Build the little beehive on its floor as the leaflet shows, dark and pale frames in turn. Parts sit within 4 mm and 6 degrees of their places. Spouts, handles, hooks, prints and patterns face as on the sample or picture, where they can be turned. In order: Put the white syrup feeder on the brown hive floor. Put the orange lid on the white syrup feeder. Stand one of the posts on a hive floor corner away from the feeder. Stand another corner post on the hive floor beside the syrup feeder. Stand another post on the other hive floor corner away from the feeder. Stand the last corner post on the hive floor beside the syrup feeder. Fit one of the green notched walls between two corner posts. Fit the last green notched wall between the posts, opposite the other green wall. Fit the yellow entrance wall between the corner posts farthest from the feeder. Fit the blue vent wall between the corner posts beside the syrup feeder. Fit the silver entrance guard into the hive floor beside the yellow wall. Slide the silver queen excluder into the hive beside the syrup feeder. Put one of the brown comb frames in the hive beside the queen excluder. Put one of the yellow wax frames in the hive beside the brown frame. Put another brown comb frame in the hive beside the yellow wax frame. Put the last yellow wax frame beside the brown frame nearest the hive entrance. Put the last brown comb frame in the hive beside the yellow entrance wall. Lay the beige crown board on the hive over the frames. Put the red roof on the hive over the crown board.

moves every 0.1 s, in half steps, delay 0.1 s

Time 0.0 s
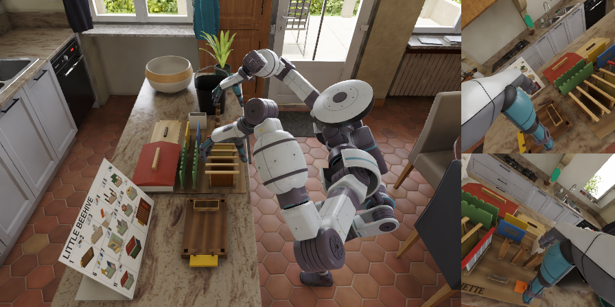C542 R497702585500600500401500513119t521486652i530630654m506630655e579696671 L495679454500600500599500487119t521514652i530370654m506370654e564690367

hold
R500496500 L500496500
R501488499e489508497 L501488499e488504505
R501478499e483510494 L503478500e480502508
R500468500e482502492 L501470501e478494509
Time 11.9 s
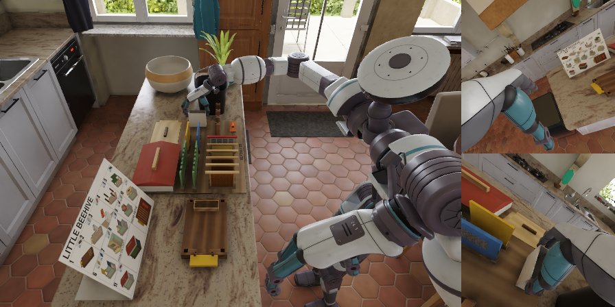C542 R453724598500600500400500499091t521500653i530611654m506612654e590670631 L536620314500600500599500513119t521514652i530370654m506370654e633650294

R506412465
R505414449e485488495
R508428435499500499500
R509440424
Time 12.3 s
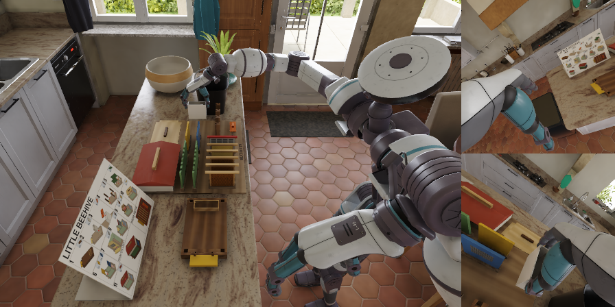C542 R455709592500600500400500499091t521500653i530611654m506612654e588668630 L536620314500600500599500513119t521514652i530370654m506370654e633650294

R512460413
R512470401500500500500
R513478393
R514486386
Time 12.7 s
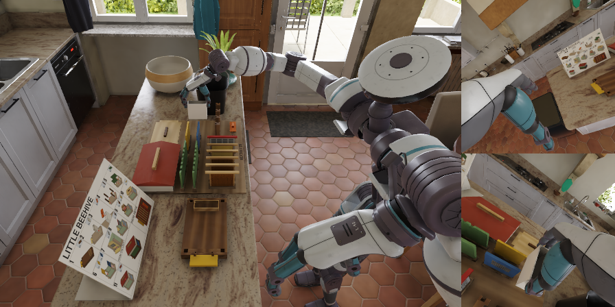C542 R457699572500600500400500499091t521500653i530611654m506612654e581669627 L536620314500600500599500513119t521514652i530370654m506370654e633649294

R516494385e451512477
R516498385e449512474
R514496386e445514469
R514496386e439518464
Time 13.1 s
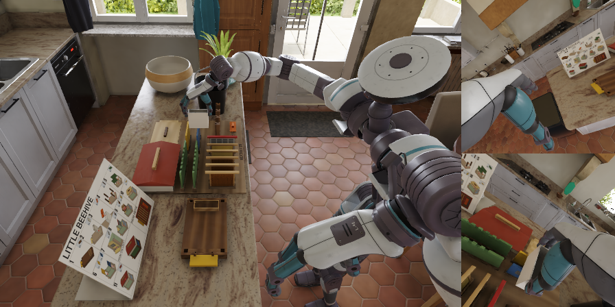C542 R461697549500600500400500499091t521500653i530611654m506612654e570672622 L536620314500600500599500513119t521514652i530370654m506370654e633649294

R514498386e435518459
R516498385e431518455
R516496385e430516448
R516498385e429516443
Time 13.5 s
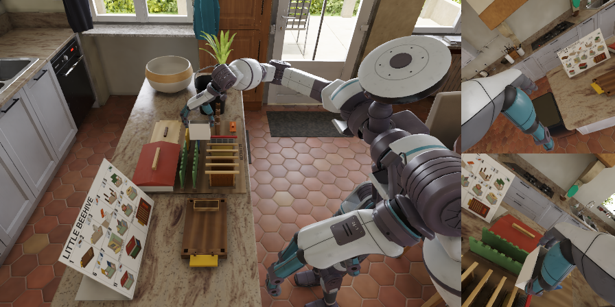C542 R464697528500600500400500499091t521500653i530611654m506612654e560675615 L536620314500600500599500513119t521514652i530370654m506370654e633650294

R514494386e429512438
R516500385e426514432
R516496385e428510428
R516498385e429510424
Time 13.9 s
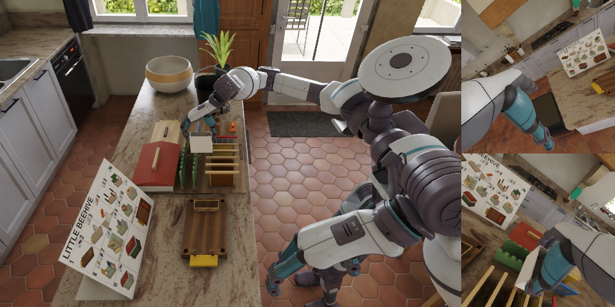C542 R467696502500600500400500499091t521500653i530611654m506612654e542678598 L536620314500600500599500513119t521514652i530370654m506370654e633650294

R514496386e433508418
R514498386e434506414
R516504387e440506411
R516512390e446510411
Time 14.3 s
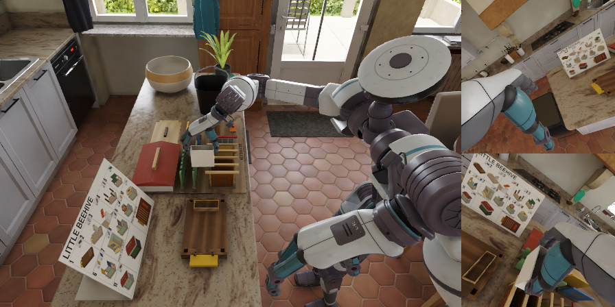C542 R470696481500600500400500499091t521500653i530611654m506612654e532679586 L536620314500600500599500513119t521514652i530370654m506370654e633649294

R515522396e455514416
R514534409e463518425
R510546423e474524440
R508556438e485530454
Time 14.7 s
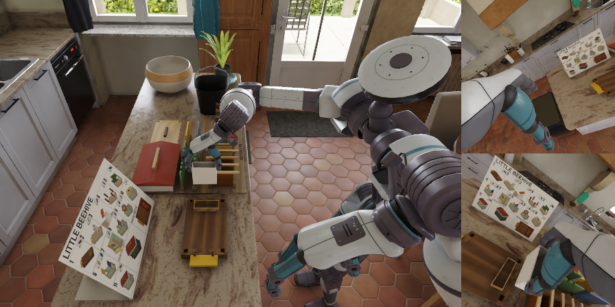C542 R473700460500600500400500499091t521500653i530611654m506612654e522682568 L536620314500600500599500513119t521514652i530370654m506370654e633649294

R507564455e494534467
R505570470e504536483
R502564485e506534495
R502544493e506524500
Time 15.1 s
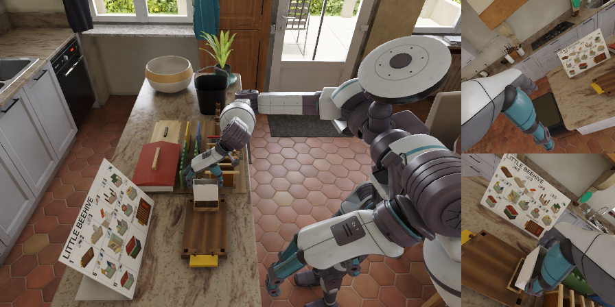C542 R475713450500600500400500499091t521500653i530611654m506612654e520688560 L536620314500600500599500513119t521514652i530370654m506370654e633649294

R501526499e504514504
hold
hold
hold
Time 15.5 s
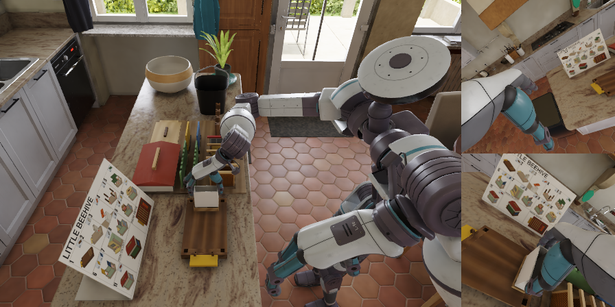C542 R475719449500600500400500499091t521500653i530611654m506612654e521692561 L536620314500600500599500513119t521514652i530370654m506370654e633650294

R499500499501500501500
R496502498506502500500t502515501i499490500
R494504497506502500500
R497506497
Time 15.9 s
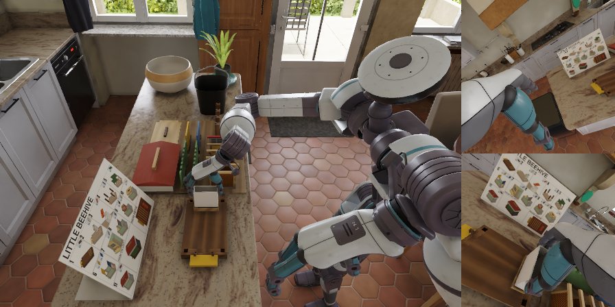C542 R474720449500600502400500500091t522500653i530611654m506612654e520691559 L536620314500600500599500513119t521514652i530370654m506370654e633650294

R500510500503500500500
R501510501
R501510501
R500514500
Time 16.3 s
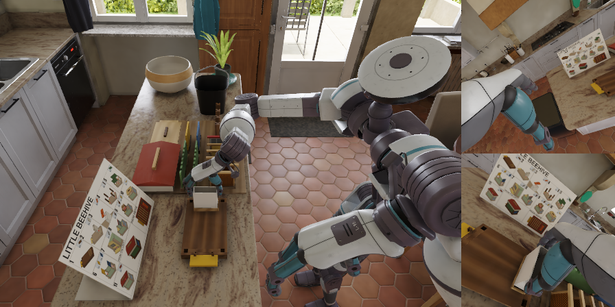C542 R474721449499600503400499500091t523500653i529611654m506612654e520692559 L536620314500600500599500513119t521514652i530370654m506370654e633650294

R500500500
hold
hold
Rt499515501
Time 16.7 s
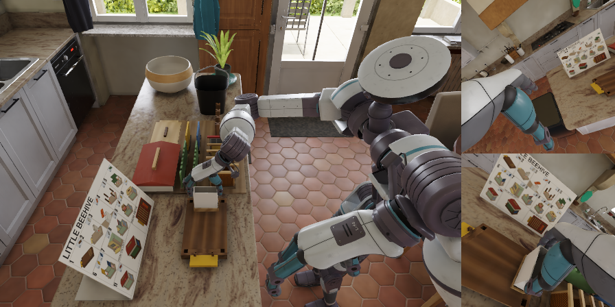C542 R474721449500600503400500500091t523500653i529611654m506612654e520692559 L536620314500600500599500513119t521514652i530370654m506370654e633650294

hold
hold
R499494501
R499488501
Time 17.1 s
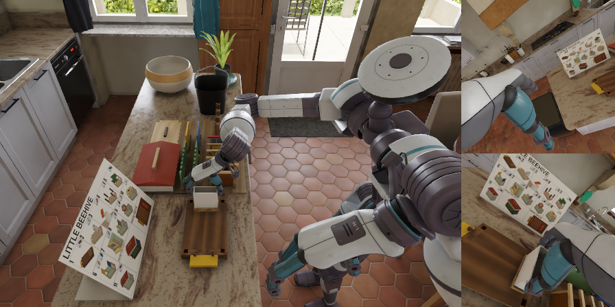C542 R474721449500600503400500500091t522500653i529611654m506612654e520692558 L536620314500600500599500513119t521514652i530370654m506370654e633650294

hold
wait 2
R500498500
hold
hold
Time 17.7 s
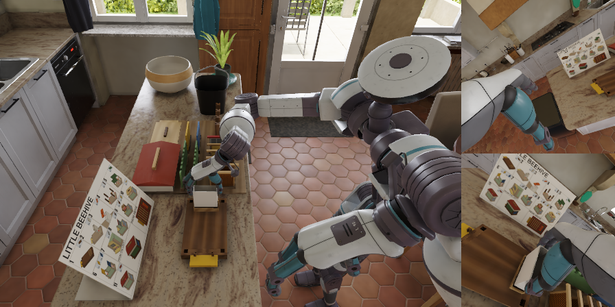C542 R474719449500600503400500500091t522500653i529611654m506612654e520691558 L536620314500600500599500513119t521514652i530370654m506370654e633650294

R501500499
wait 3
R499500499
R500502497504500499500
R502504496
R500506497
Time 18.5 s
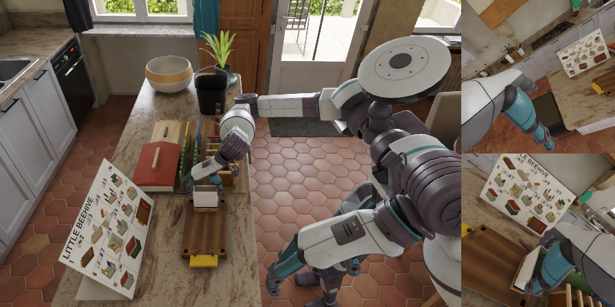C542 R474719449500600504400500500091t522500653i529611654m506612654e520691558 L536620314500600500599500513119t521514652i530370654m506370654e633650294

R500510500
R500510500
R500510500
R500510500
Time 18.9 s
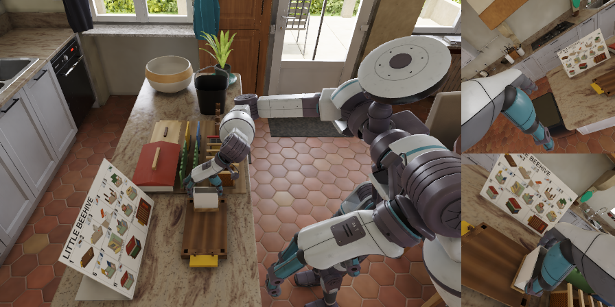C542 R474721448500600505400500500091t522500653i529611654m506612654e520692557 L536620314500600500599500513119t521514652i530370654m506370654e633650294

R500510500
R500510500
R500510500501500501500
R500510500
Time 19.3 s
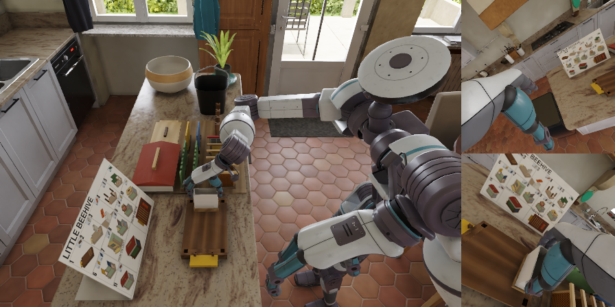C542 R474723448500600505400500500091t522500653i529611654m506612654e520693557 L536620314500600500599500513119t521514652i530370654m506370654e633650294

R500510500
R500510500
R500508500
hold
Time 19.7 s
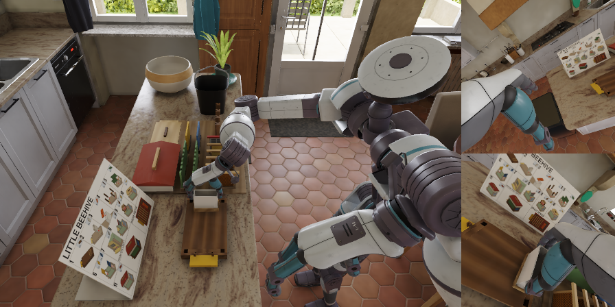C542 R474726448500600506400500500091t522500653i529611654m506612654e520694557 L536620314500600500599500513119t521514652i530370654m506370654e633650294

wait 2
Rt499508501i500495501m500498500
R500500500t500501500i500500501m500499500
Rt500499500i500501500m500501500
R500500500
Rt500499500i500501499m500501500
R500498500i500501500m500502500
R500496500t500496500i500505500m500505500
